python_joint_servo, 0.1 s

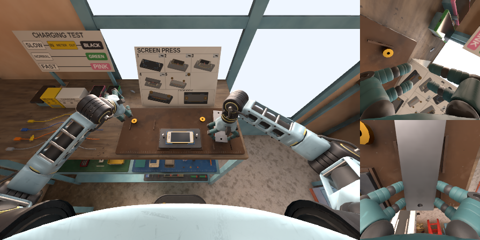R joints 40 45 -57 108 -119 96 -34, 412 -192 30, -8 0 -100, -8 -100 0, 50, tips 19 -33 117, 19 33 118, -19 33 118, -19 -33 118. L joints 9 46 -20 126 -160 77 69, 521 263 129, 69 5 -72, 61 48 62, 26, tips 19 21 109, 19 -21 109, -19 -21 109, -19 21 109. Torso joints 757. Base. Head 0 56. Camera 125 0 595, 56 0 -83, 0 -100 0
right.servo_j([0.707, 0.793, -0.996, 1.879, -2.080, 1.681, -0.591])
right.gripper.move(0.050)
right.move_thumb(0.019, -0.033, 0.117)
right.move_index(0.019, 0.033, 0.118)
right.move_middle(-0.019, 0.033, 0.118)
right.move_ring(-0.019, -0.033, 0.118)
left.servo_j([0.163, 0.801, -0.347, 2.198, -2.796, 1.337, 1.203])
left.gripper.move(0.026)
left.move_thumb(0.019, 0.021, 0.109)
left.move_index(0.019, -0.021, 0.109)
left.move_middle(-0.019, -0.021, 0.109)
left.move_ring(-0.019, 0.021, 0.109)
torso.move(0.757)
base.move(0.000, 0.000, 0.000)
head.move(0.000, 0.977)

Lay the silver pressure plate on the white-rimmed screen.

right.servo_j([0.721, 0.800, -0.985, 1.901, -2.064, 1.704, -0.581])
right.gripper.move(0.035)
right.move_thumb(0.019, -0.016, 0.111)
right.move_index(0.019, 0.009, 0.107)
right.move_middle(-0.019, 0.008, 0.108)
right.move_ring(-0.019, -0.008, 0.108)
head.move(0.001, 0.977)
